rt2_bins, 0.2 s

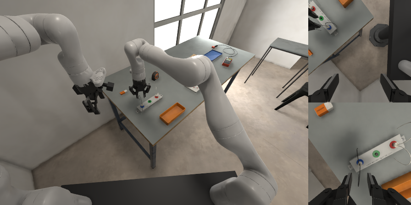R 600 39 133, 0 0 -100, 15 -99 0, 34. L 408 213 279, 2 -6 -100, -100 3 -2, 85. Camera 22 -6 704, 66 -5 -75, -7 -100 0

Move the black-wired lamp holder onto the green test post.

0 128 128 114 128 128 128 152 128 128 128 128 128 128 0
